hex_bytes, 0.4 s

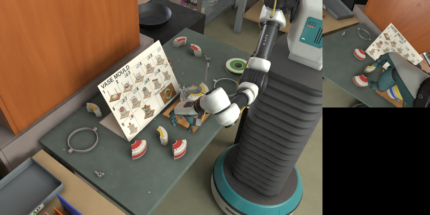R 83 929 792, -3 100 5, -86 -5 51, 46, tips 14 16 124, 23 77 125, 6 77 126, -10 40 66, -21 39 59. Base. Camera 1148, 0 72 69, 100 0 0

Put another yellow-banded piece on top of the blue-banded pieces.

7AA88D8B880E7BA6DF862800800800800800800800800800800800800800800800800800800
